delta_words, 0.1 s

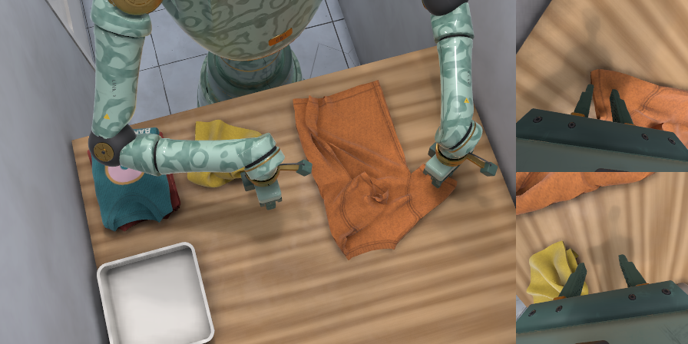R 5 1204 268, 6 99 -10, 26 -11 -96, 60. L 421 1273 316, 14 97 -19, -73 -3 -68, 31. Base. Camera 1302, -1 97 25, 100 1 0

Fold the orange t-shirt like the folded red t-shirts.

R right 0 tipaway 0 L left 1 tipaway 0 B500500500
